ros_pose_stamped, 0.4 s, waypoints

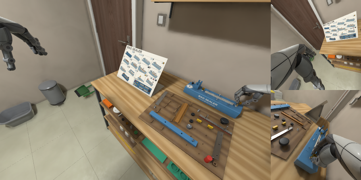R 615 -605 101, 0 3 -100, 69 73 2, 8, tips 17 39 134, 26 63 135, 7 62 135, -11 46 61. L 472 398 414, 0 0 -100, -100 0 0, 104, tips 9 10 133, 25 -112 135, 6 -113 135, -11 -113 131. Base. Camera 139 4 569, 76 5 -65, 6 -100 0
right_pose: {position: {x: 0.6146, y: -0.6053, z: 0.1009}, orientation: {x: -0.369, y: -0.929, z: -0.013, w: 0.003}}
right_gripper: {position: 0.0079}
right_thumb: {thumb_x: 0.0166, thumb_y: 0.0387, thumb_z: 0.1338}
right_index: {index_x: 0.0255, index_y: 0.0632, index_z: 0.1354}
right_middle: {middle_x: 0.0067, middle_y: 0.0625, middle_z: 0.1350}
right_ring: {ring_x: -0.0107, ring_y: 0.0465, ring_z: 0.0606}
left_pose: {position: {x: 0.4721, y: 0.3983, z: 0.4142}, orientation: {x: 0.707, y: -0.707, z: -0.001, w: 0.000}}
left_gripper: {position: 0.1037}
left_thumb: {thumb_x: 0.0088, thumb_y: 0.0100, thumb_z: 0.1331}
left_index: {index_x: 0.0249, index_y: -0.1124, index_z: 0.1349}
left_middle: {middle_x: 0.0065, middle_y: -0.1126, middle_z: 0.1353}
left_ring: {ring_x: -0.0113, ring_y: -0.1133, ring_z: 0.1313}
base: {forward: 0.0000, left: 0.0000, turn_left: 0.000}

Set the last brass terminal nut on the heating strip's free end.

right_pose: {position: {x: 0.6160, y: -0.6037, z: 0.0946}, orientation: {x: -0.365, y: -0.931, z: -0.014, w: -0.001}}
right_gripper: {position: 0.0000}
right_thumb: {thumb_x: 0.0147, thumb_y: 0.0538, thumb_z: 0.1288}
right_index: {index_x: 0.0237, index_y: 0.0534, index_z: 0.1315}
right_middle: {middle_x: 0.0061, middle_y: 0.0567, middle_z: 0.1319}
right_ring: {ring_x: -0.0107, ring_y: 0.0466, ring_z: 0.0606}
left_pose: {position: {x: 0.4723, y: 0.3983, z: 0.4141}, orientation: {x: 0.707, y: -0.707, z: -0.001, w: 0.001}}
